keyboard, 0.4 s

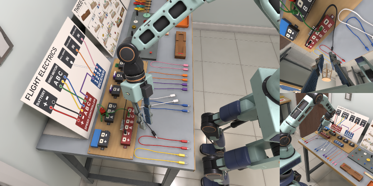R 15 669 337, 17 90 -39, 66 19 73, 24. Base. Camera 764, -1 82 57, 100 1 0

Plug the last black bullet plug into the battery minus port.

> d13 f15 w5 k9 e7 l13
